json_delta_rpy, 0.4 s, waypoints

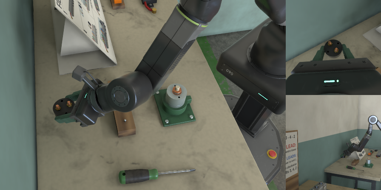R 663 -261 88, 44 -65 -62, -83 -56 0, 58. Camera 803 160 731, -41 -41 -82, -74 67 4

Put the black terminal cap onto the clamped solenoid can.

{"arm": {"position": {"x": -134.7, "y": 75.3, "z": 32.4}, "rotation": {"roll": 0.0, "pitch": 0.3, "yaw": -5.5}, "grip": 0.42}}
